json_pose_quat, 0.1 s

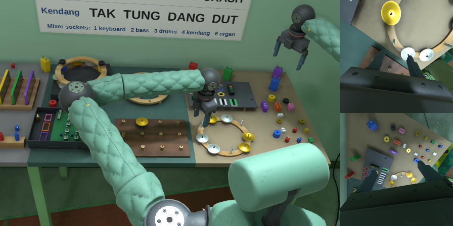R 922 -173 281, 0 0 -100, -68 -73 0, 110. L 709 154 73, 0 -1 -100, -81 -59 1, 60. Base. Camera -487 271 1166, 74 1 -67, 10 -99 10
{"right": {"position": [0.922, -0.173, 0.281], "rotation": [0.001, -0.930, 0.367, -0.001], "gripper": 0.110}, "left": {"position": [0.709, 0.154, 0.073], "rotation": [0.004, 0.891, -0.455, 0.002], "gripper": 0.060}, "base": [0.000, 0.000, 0.000]}

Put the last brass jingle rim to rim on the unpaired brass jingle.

{"right": {"position": [0.922, -0.172, 0.281]}, "left": {"position": [0.708, 0.210, 0.074], "rotation": [0.003, 0.891, -0.455, 0.000]}}
